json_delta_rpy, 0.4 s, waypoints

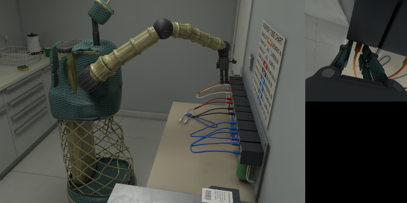R 891 137 1043, 12 -1 -99, -4 -100 1, 29. Base. Camera 673 -1686 1688, -14 90 -41, 99 15 0

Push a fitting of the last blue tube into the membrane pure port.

{"arm": {"position": {"x": -23.6, "y": -7.7, "z": 42.2}, "rotation": {"roll": 0.0, "pitch": 0.1, "yaw": 4.0}}, "base": {"forward": 0.1, "left": 0.0, "turn_left": 0.0}}
